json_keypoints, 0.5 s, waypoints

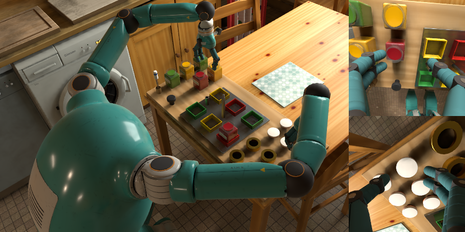R 600 -322 821, 0 0 -100, -87 50 0, 57, tips 0 -38 146, 12 36 146, -12 36 146. L 600 177 903, 0 1 -100, 1 -100 -1, 69, tips 0 44 145, 12 -42 146, -12 -43 146. Base. Camera -91 -668 1747, 35 60 -73, 79 -60 -11
{"right": {"points": [600.5, -321.4, 940.9, 633.7, -340.8, 820.9, 567.0, -302.2, 820.9], "thumb": [0.0, -37.9, 145.6], "index": [11.5, 36.3, 146.5], "middle": [-11.5, 36.3, 146.5]}, "left": {"points": [600.1, 176.1, 1023.5, 600.6, 132.2, 903.2, 599.4, 221.5, 903.8], "thumb": [0.0, 43.9, 145.4], "index": [11.5, -42.5, 146.3], "middle": [-11.5, -42.6, 146.3]}, "base": [0.0, 0.0, 0.000]}

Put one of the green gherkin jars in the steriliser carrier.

{"right": {"points": [600.5, -321.4, 940.8, 633.7, -340.9, 820.8, 566.9, -302.3, 820.8], "thumb": [0.0, -37.7, 145.3], "index": [11.5, 36.6, 146.5], "middle": [-11.5, 36.6, 146.5]}, "left": {"points": [666.5, 306.4, 983.5, 666.7, 262.9, 863.0, 664.8, 353.0, 864.1], "thumb": [0.0, 44.5, 145.4], "index": [11.5, -42.8, 146.3], "middle": [-11.5, -42.9, 146.3]}, "base": [-0.2, 0.1, 0.000]}
